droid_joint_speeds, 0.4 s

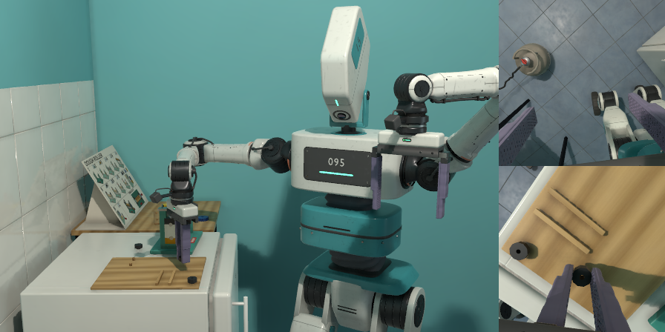R joints 34 88 -36 123 -93 89 61, 336 -399 52, 0 -1 -100, -45 -89 0, 25. L joints -12 137 35 111 -42 87 -140, 353 263 298, 0 0 -100, 0 -100 0, 128. Torso joints 354. Base. Camera 1494 613 607, -82 -55 -18, -55 83 -1

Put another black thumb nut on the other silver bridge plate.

[0.25, -0.03, 0.23, -0.01, 0.24, 0.40, 0.02, 1.00, 0.00, 0.00, 0.00, 0.00, 0.00, 0.00, 0.00, 0.00, 0.000, 0.000, 0.000, 0.000]
